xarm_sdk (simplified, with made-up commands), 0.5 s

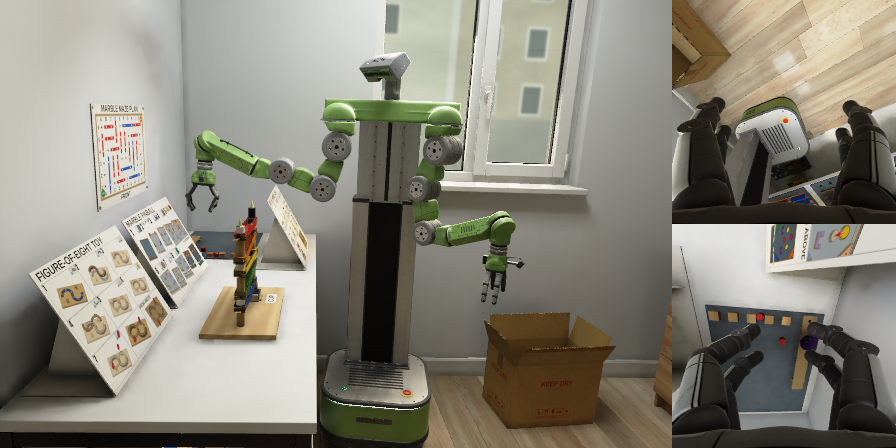R 127 -715 970, 7 -7 -100, 25 -96 8, 52, tips 18 -33 147, 18 34 147, -18 33 147, -18 -34 147. L 246 397 740, 0 0 -100, 91 -41 0, 126, tips 18 74 147, 18 -74 147, -18 -74 147, -18 74 147. Base. Camera 1960 -26 1350, -97 -9 -22, -10 99 4
right.set_servo_cartesian([126.6, -715.5, 969.7, 175.3, -2.8, 15.0])
right.set_gripper_position(348)
right.move_thumb(18.1, -33.5, 146.9)
right.move_index(18.4, 34.1, 146.6)
right.move_middle(-18.4, 33.2, 146.9)
right.move_ring(-18.4, -33.9, 146.7)
left.set_servo_cartesian([245.8, 397.3, 740.5, -180.0, -0.1, 66.1])
left.set_gripper_position(850)
left.move_thumb(18.4, 74.0, 146.6)
left.move_index(18.4, -74.1, 146.5)
left.move_middle(-18.4, -74.1, 146.5)
left.move_ring(-18.4, 74.1, 146.5)
base.move(0.0, 0.0, 0.0)

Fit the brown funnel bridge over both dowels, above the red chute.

right.set_servo_cartesian([111.9, -736.0, 959.3, 175.4, -0.2, 9.9])
right.set_gripper_position(350)
right.move_thumb(18.1, -33.7, 146.9)
right.move_index(18.4, 34.4, 147.3)
right.move_middle(-18.4, 33.5, 147.0)
right.move_ring(-18.4, -33.6, 146.8)
left.set_servo_cartesian([245.8, 397.2, 740.0, -180.0, -0.1, 66.1])
base.move(0.0, -0.1, 0.0)
